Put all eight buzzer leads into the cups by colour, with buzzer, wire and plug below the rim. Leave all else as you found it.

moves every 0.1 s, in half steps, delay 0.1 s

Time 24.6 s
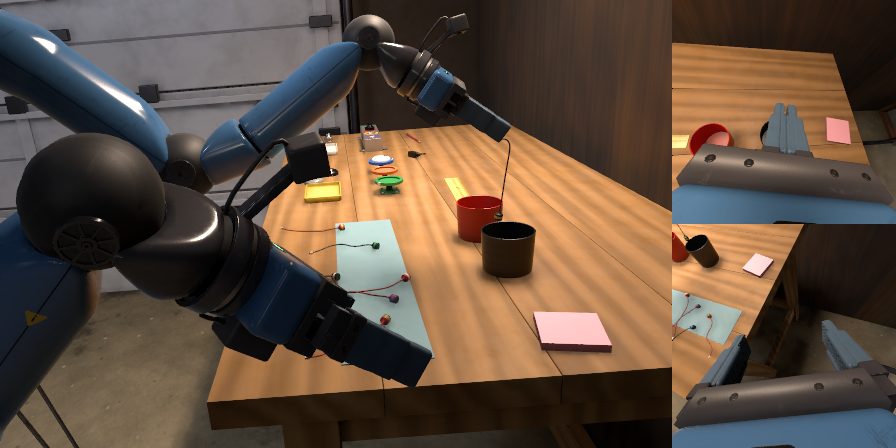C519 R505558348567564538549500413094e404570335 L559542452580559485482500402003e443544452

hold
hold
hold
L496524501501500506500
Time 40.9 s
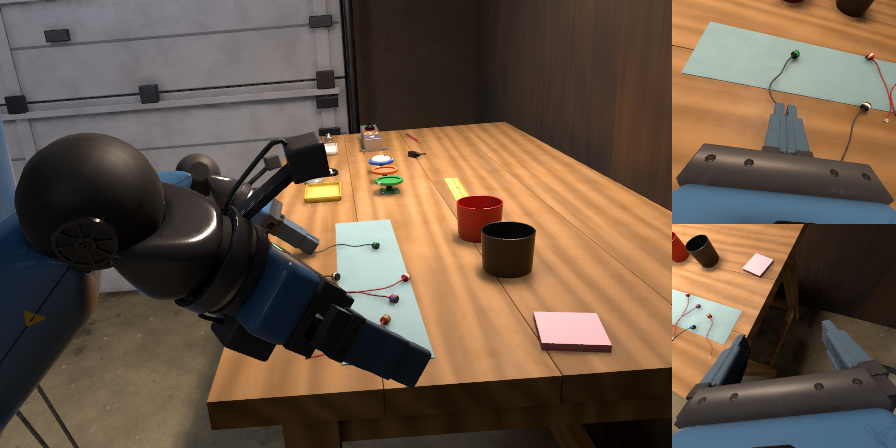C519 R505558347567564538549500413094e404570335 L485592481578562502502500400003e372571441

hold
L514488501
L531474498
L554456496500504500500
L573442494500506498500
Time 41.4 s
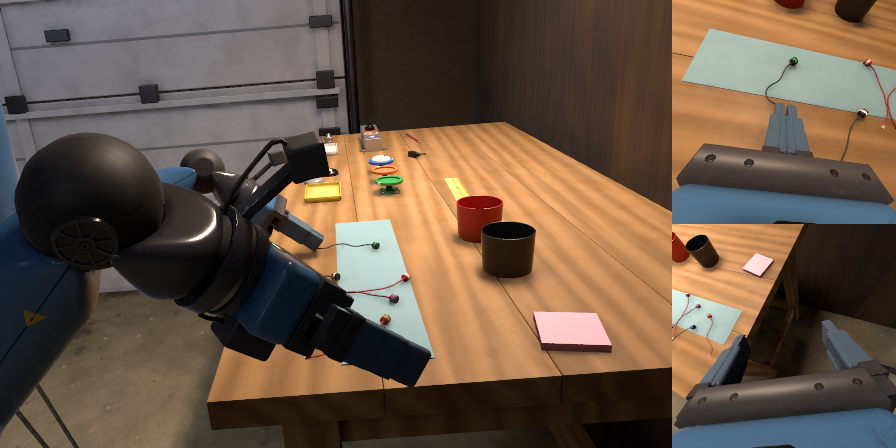C519 R505558348567564538549500413094e404570335 L490588481578563502502500400003e378571444

L581436493
L578434495500504500500
L560428495
L542424496498502498500
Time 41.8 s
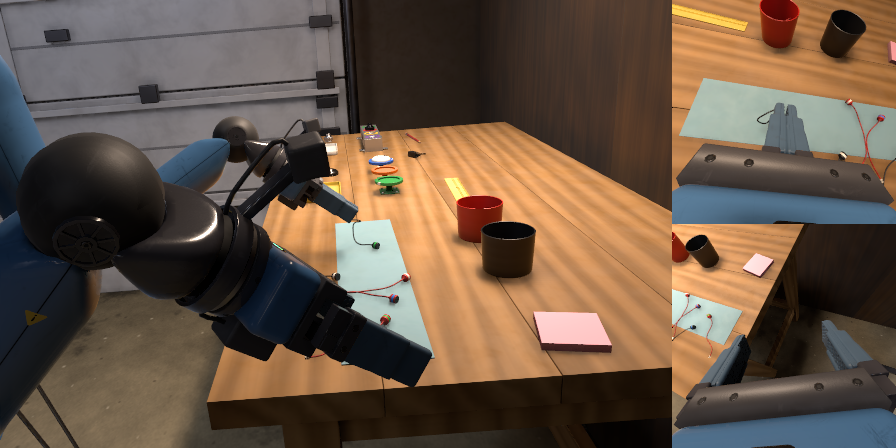C519 R505558348567564538549500413094e404570335 L507574480578562499498500400003e396569452

L523420496
L513418494
L516420489
L528426483500502498500
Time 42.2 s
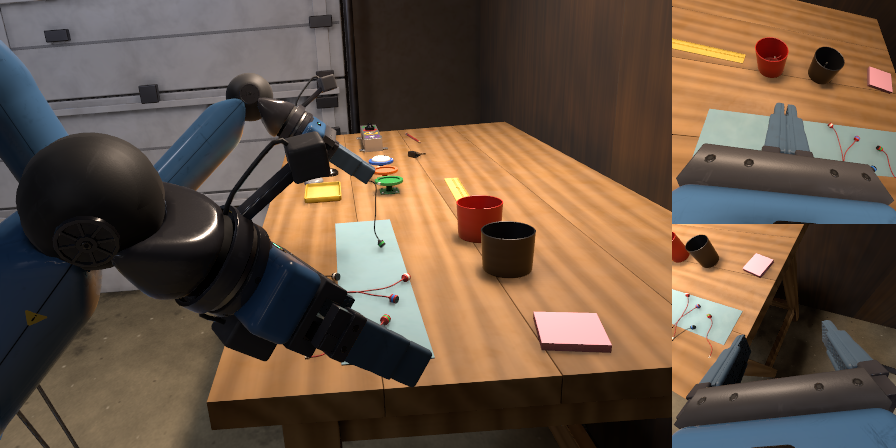C519 R505558348567564538549500413094e404570335 L512556479579561498498500400003e407566456

L541438475500506498500
L553450470500508498500
L564466464500508498500
L571480459500508500500
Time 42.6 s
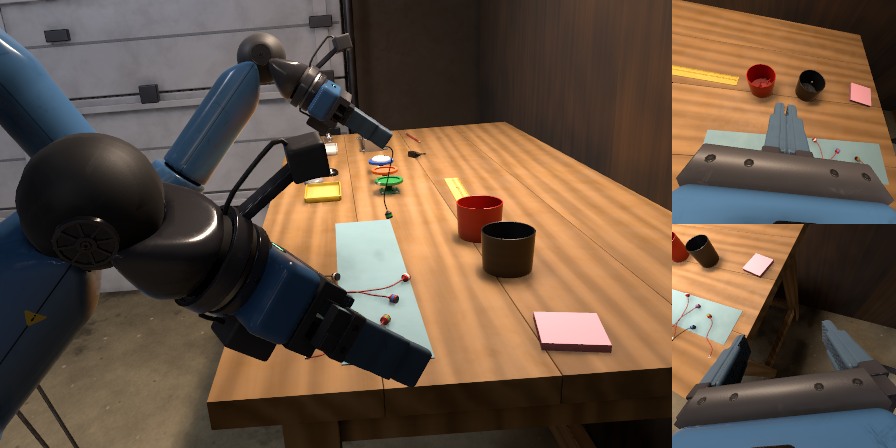C519 R505558348567564538549500413094e404570335 L522543473580560495494500400003e420560457

L576490454500508498500
L579496452500508498500
L579500452498508498500
L578500454498508498500
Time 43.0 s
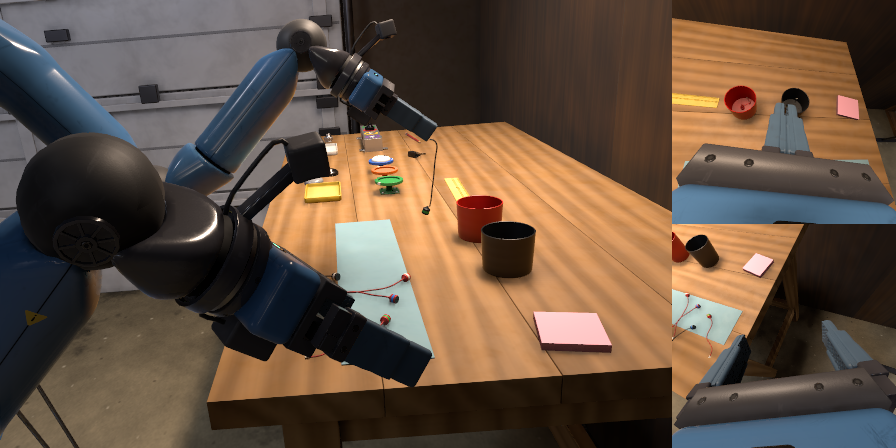C519 R505558348567564538549500413094e404570335 L539542462579560490488500401003e431553455

L571498459500506498500
L560498465500506498500
L547500470
L537500479500504498500
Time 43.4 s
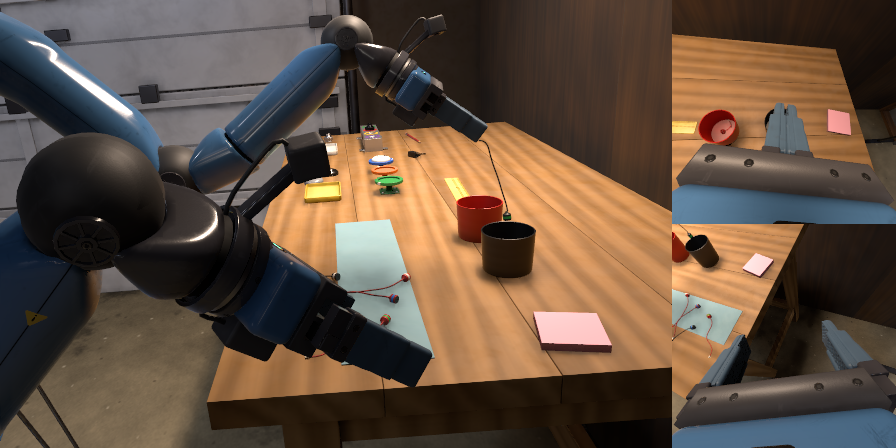C519 R505558348567564538549500413094e404570335 L554542453579559486483500402003e440547452

L525500485
L514500491
L505498497
hold
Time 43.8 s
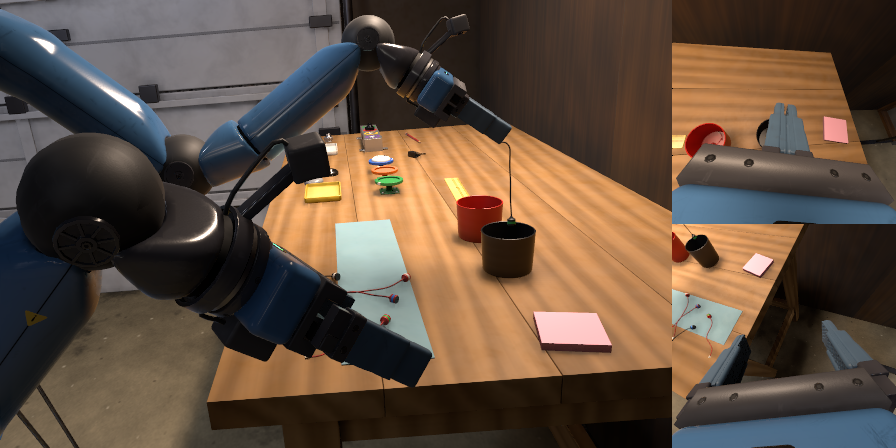C519 R505558348567564538549500413094e404570335 L559542450579559485481500402003e442545452

hold
hold
hold
L500500500
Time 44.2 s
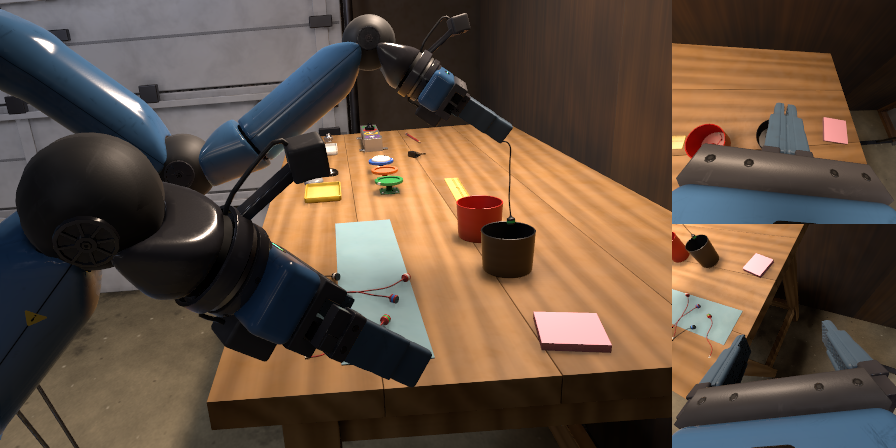C519 R505558348567564538549500413094e404570335 L559542450580559485481500402003e442545452

L500502500
L496524499501500504500
L490550498502500511500
L488572498501500515500
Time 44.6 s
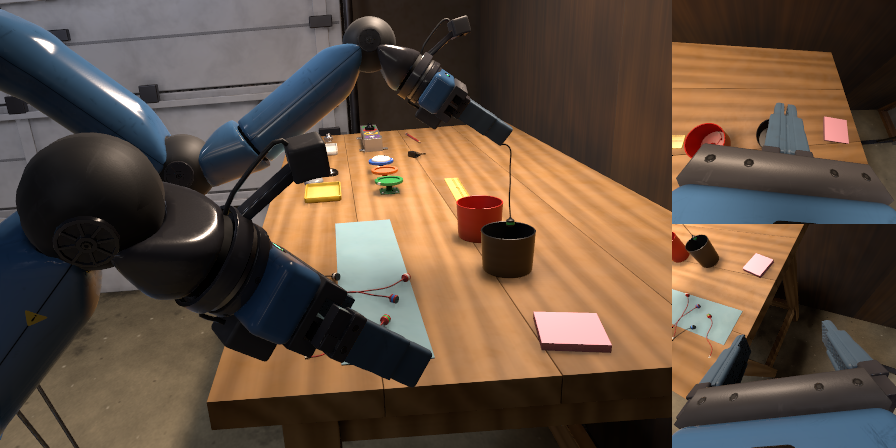C519 R505558348567564538549500413094e404570335 L558545450578561485481500402003e441546451

L490588498502500519500
L500588498503500525500
L514580501504500529500
L520576504506500532500
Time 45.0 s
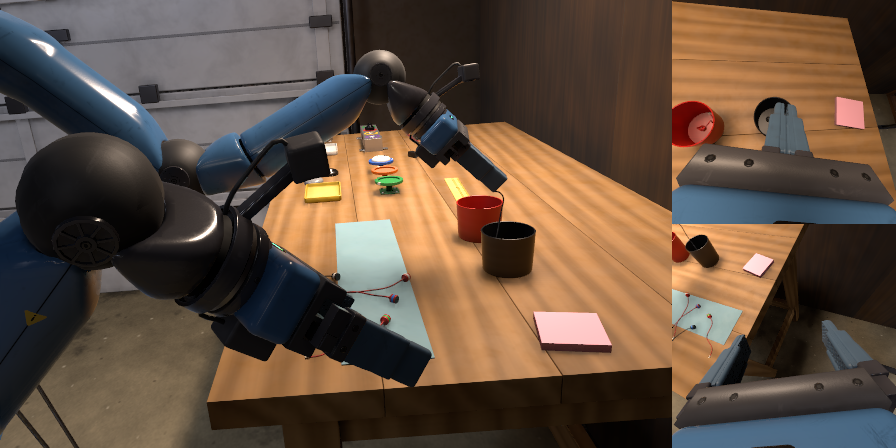C519 R505558348567564538549500413094e404570335 L558564450567573487481499402003e444543451

L520574504508500532500
L518572501507500528500
L512570502504500521500
L506556503503500515500
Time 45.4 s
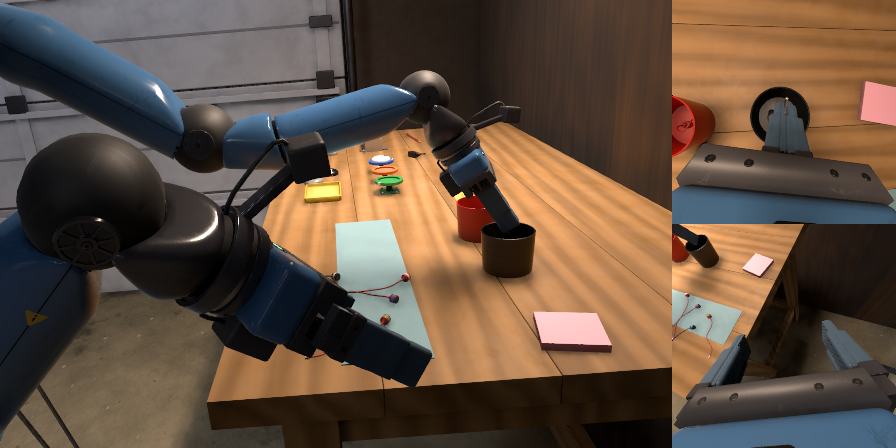C519 R505558348567564538549500413094e404570335 L562581450549587490481500402003e455529450

L502536502502500511510
L500516500
hold
hold
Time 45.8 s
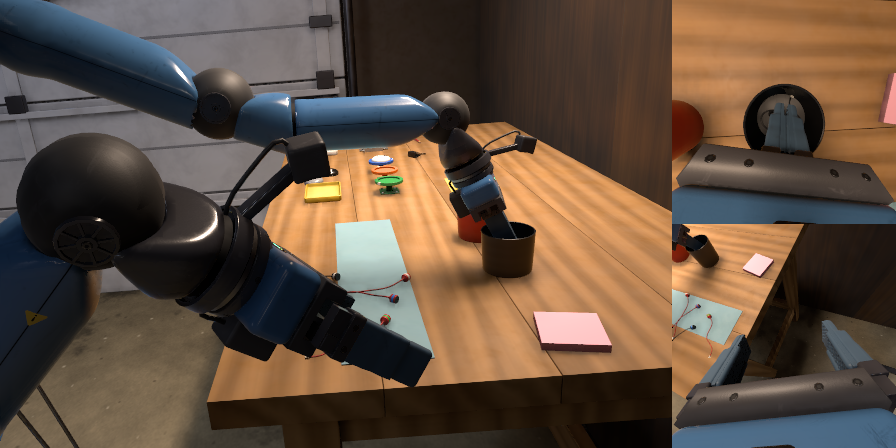C519 R505558348567564538549500413094e404570335 L563588451543590491481500402003e459523450

L500500500
hold
hold
hold
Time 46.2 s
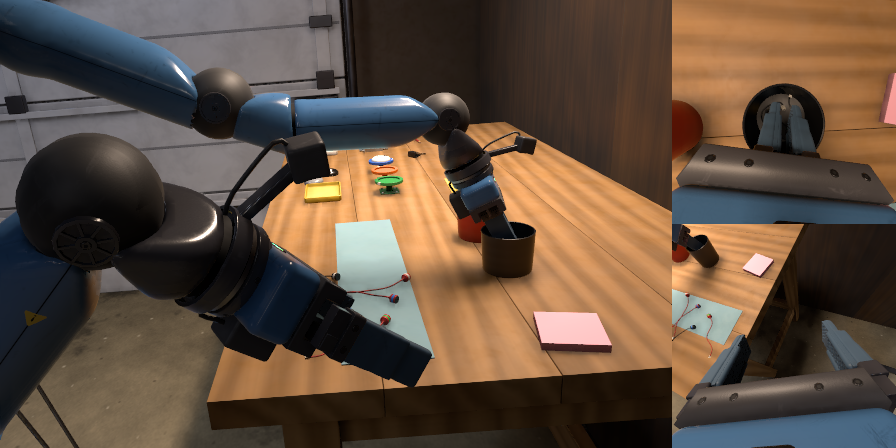C519 R505558348567564538549500413094e404570335 L563588451543590491481500402013e459523450

L496474501499500494500
L491450502498500487500
L481438504497502485500
L469432504495502483500
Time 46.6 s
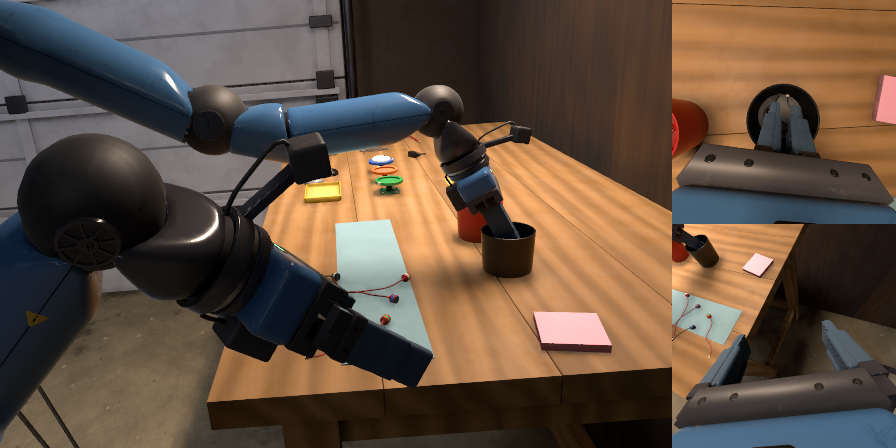C519 R505558348567564538549500413094e404570335 L562581451549587491481500402013e452533451

L454442505496504481504
L427472508497510485500
L406498512498514491507
L397510515497514493500
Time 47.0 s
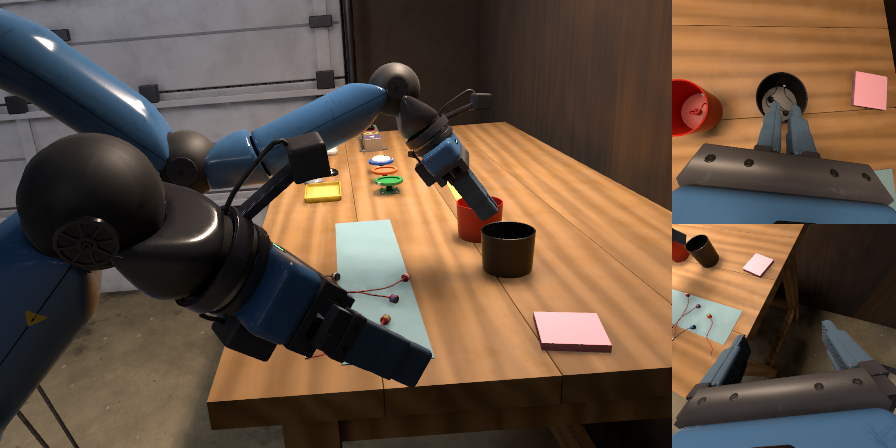C519 R505558348567564538550500413094e404570335 L548572453558580485476500403020e436550452

L398512513497514493504
L396514512497516495500
L396514512495516495503
L396514512495514493500
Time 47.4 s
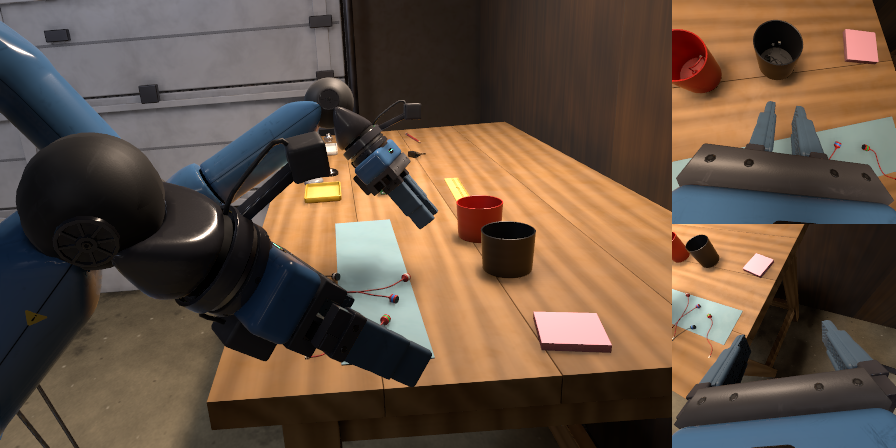C519 R505558348567564538550500413094e404570335 L526574456560577477465499406027e417562454

L396514512497514493503
L396512512497516493500
L396512512497516493503
L396514512497516495500
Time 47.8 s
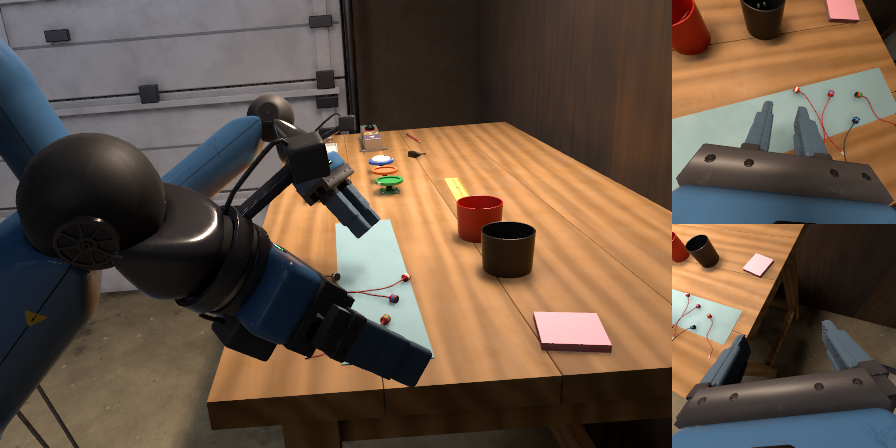C519 R505558348567564538550500413094e404570335 L503577459561573469455499410033e397569452

L396514512497514495503
L396514512497514493500
L398512511497516493503
L404512512497514495500
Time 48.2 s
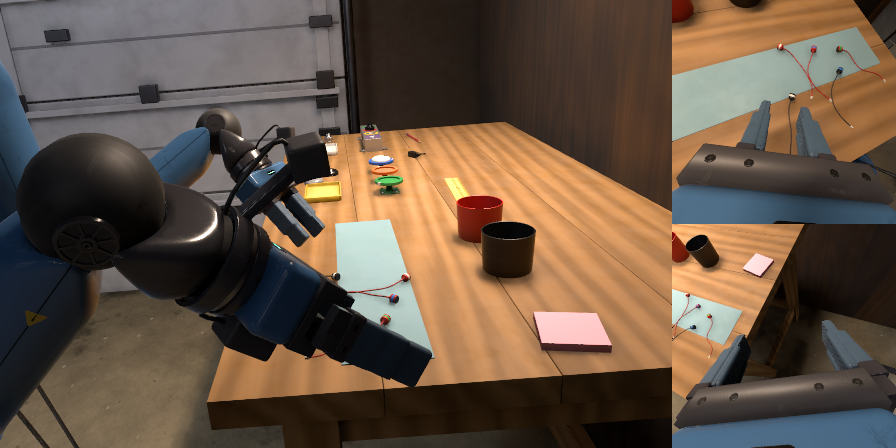C519 R505558348567564538550500413094e404570335 L480580462561569461446500416039e380571446

L417510510497512495500
L442508507498510498500
L467506504498506498500
L485504501
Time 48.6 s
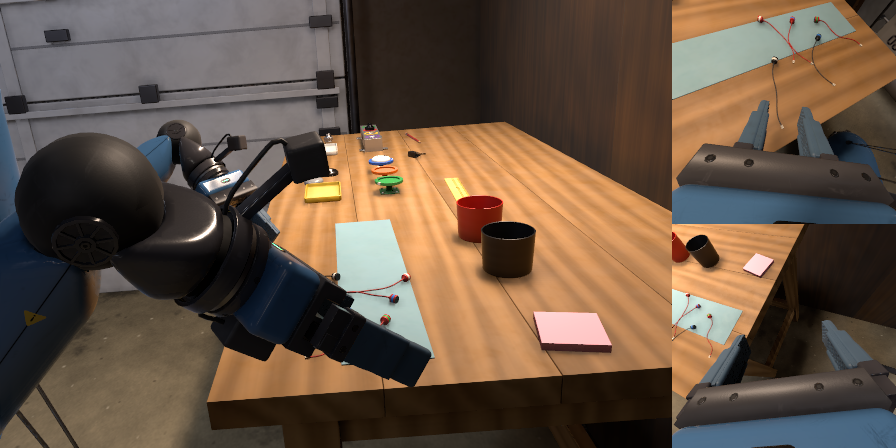C519 R505558348567564538549500413094e404570335 L464581464560566455440500420039e373571440

hold
hold
L505518497500500502479
L509536496
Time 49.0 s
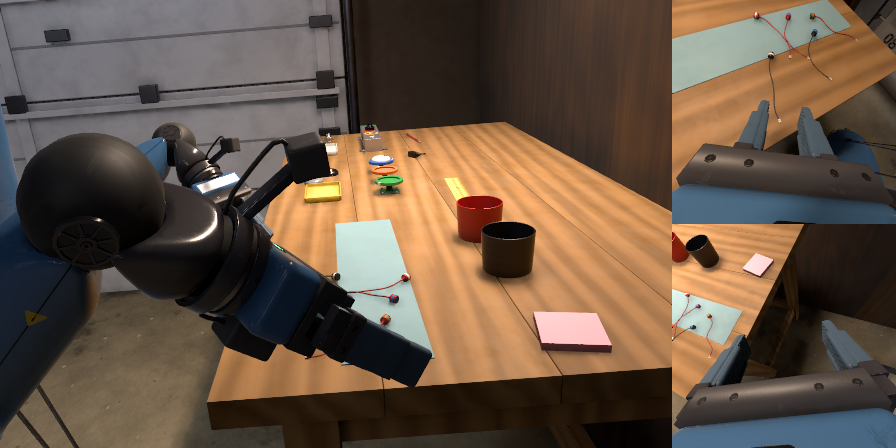C519 R505558348567564538549500413094e404570335 L464582464560566454439500421039e373571440

L511540494
L509536496
L507526497
L504516499
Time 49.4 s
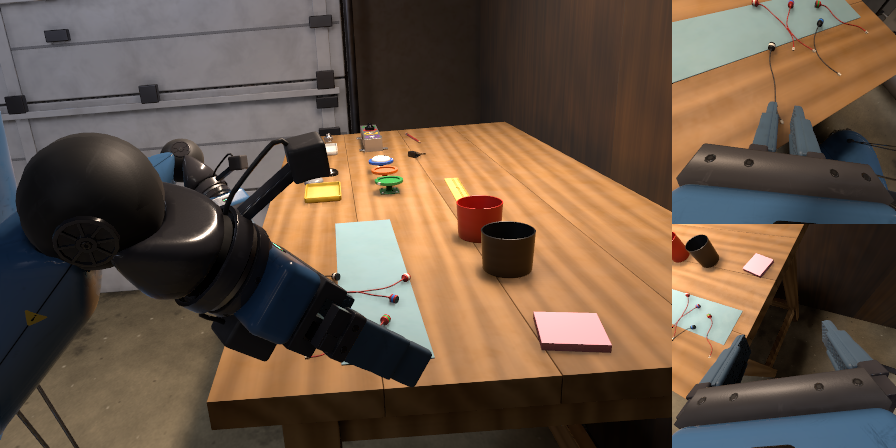C519 R505558348567564538549500413094e404570335 L466591463559566454439499421018e372571439

hold
hold
L500502500500500500482
hold
hold
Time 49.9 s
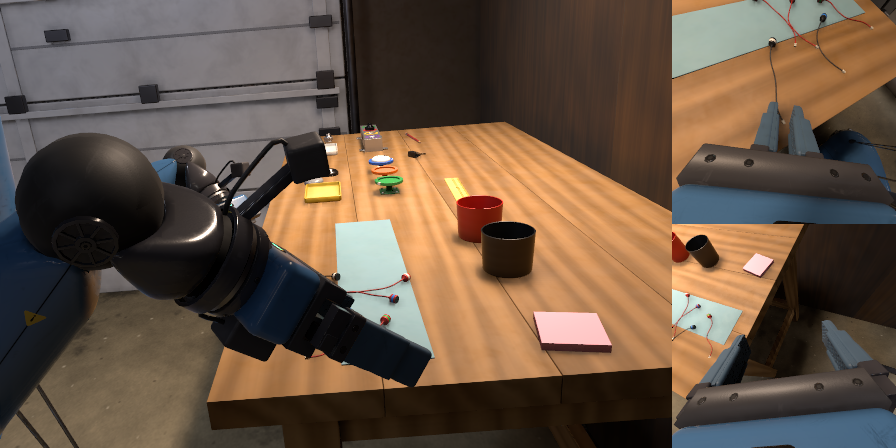C519 R505558348567564538549500413094e404570335 L466592463560566454439500421017e372571439

hold
hold
hold
hold
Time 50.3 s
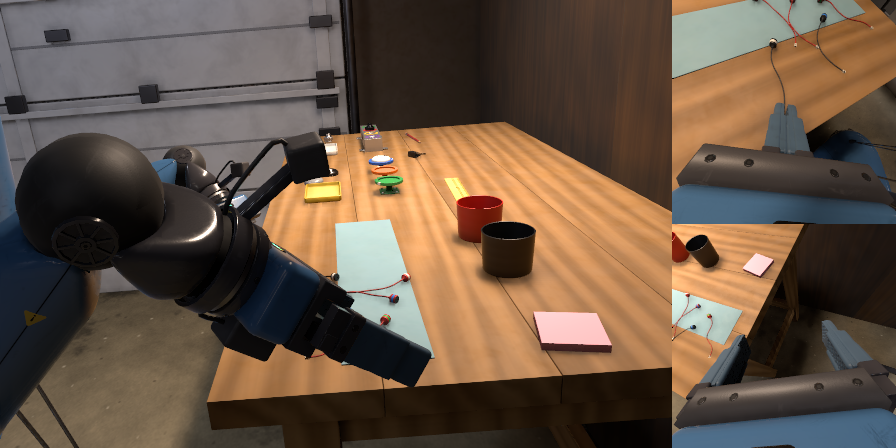C519 R505558348567564538549500413094e404570335 L466592463560566454439500421003e372571439

hold
L511488494500496500500
L527474487500494500500
L551456479498496498500
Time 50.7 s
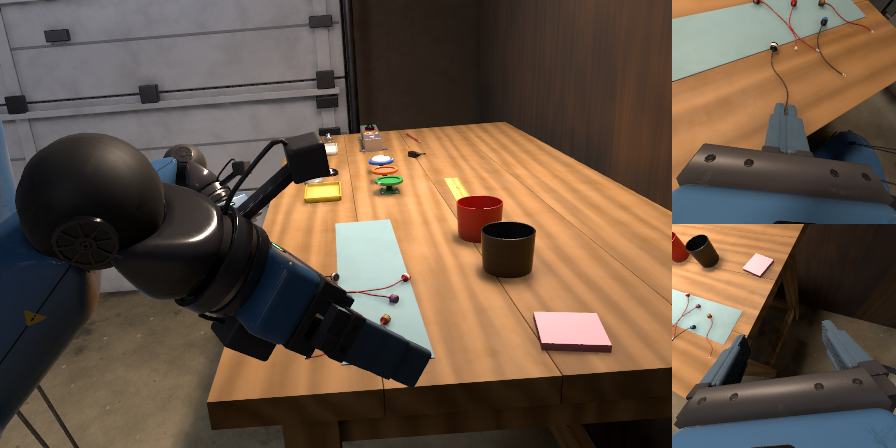C519 R505558348567564538549500413094e404570335 L469589461561566456441500419003e372571440

L567444472
L578438468
L578438468498498498500
L562434473498494498500
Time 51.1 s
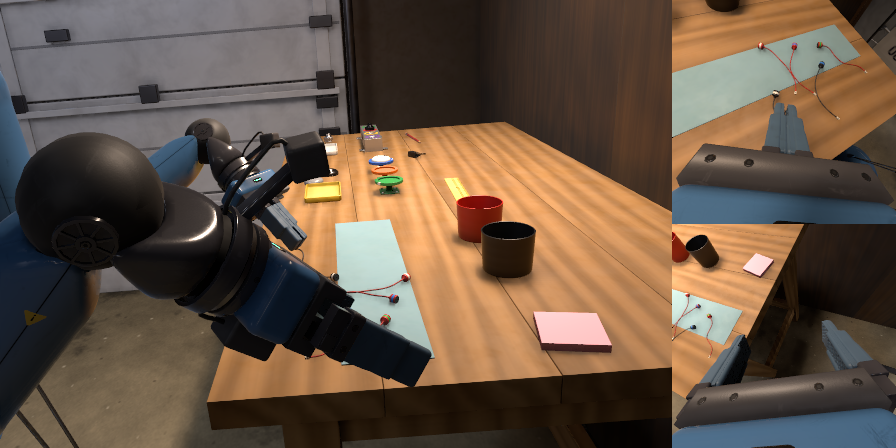C519 R505558348567564538549500413094e404570335 L485576454562565456442500419003e384571447

L547428481498492498500
L529424489498490498500
L515420497498488498500
L518420500498488498500
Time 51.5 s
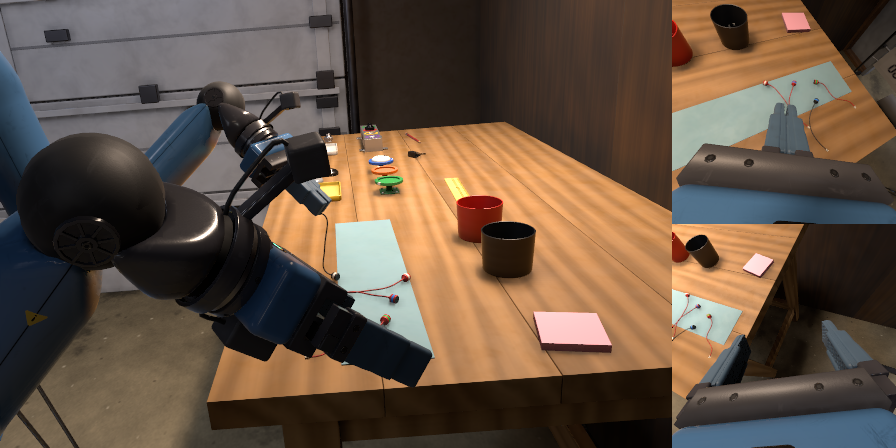C519 R505558348567564538549500413094e404570335 L492560452566564460449500414003e394570451

L529424499498488498500
L545434501498486498500
L557444499498486498500
L572460498500488498500
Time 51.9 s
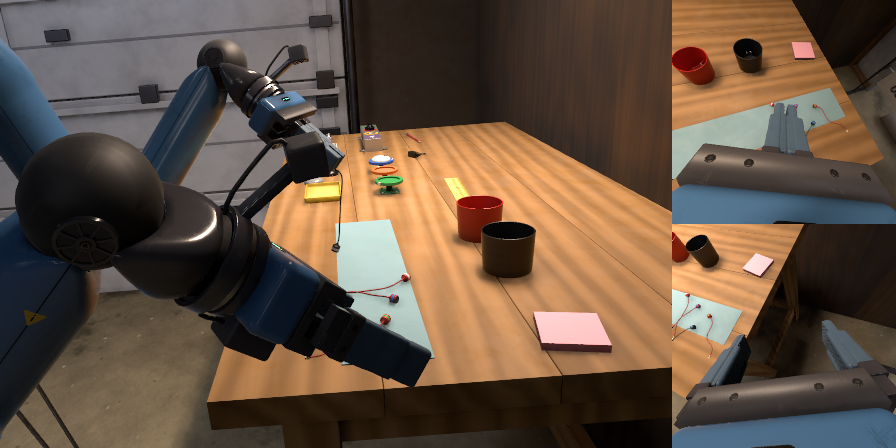C519 R505558348567564538549500413094e404570335 L502545451571562466458499409003e408566454

L584474500500488498500
L592488500499488496500
L596496498499488496500
L596500498500486498500
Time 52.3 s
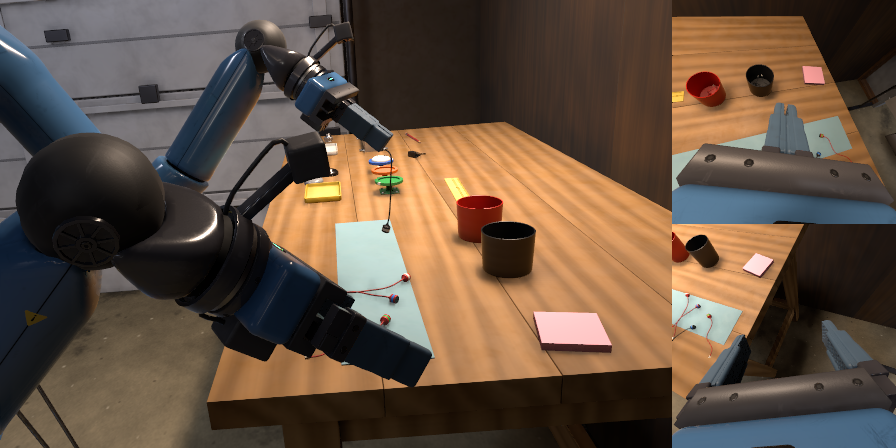C519 R505558348567564538549500413094e404570335 L522541451574561472466499406003e421560454

L596500500500486498500
L596500500501488496500
L592500500501488496500
L584500500501486496500
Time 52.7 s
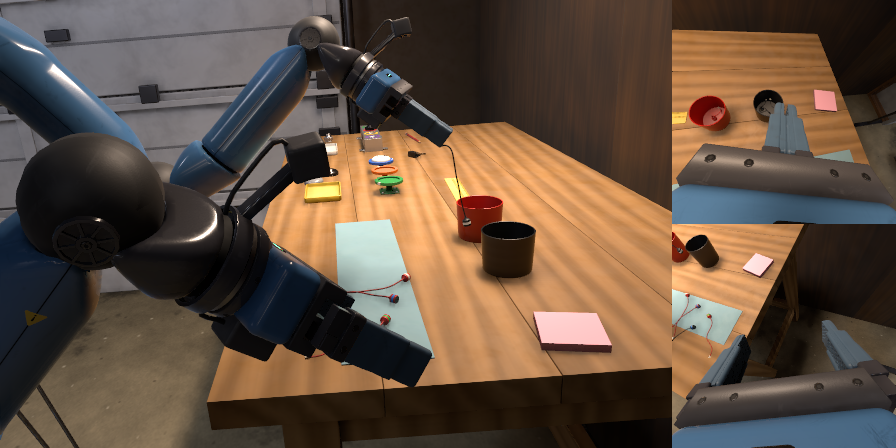C519 R505558348567564538549500413094e404570335 L543541450577560480475500403003e433552453

L573500500500486498500
L557500501500492498500
L543500498
L529502499
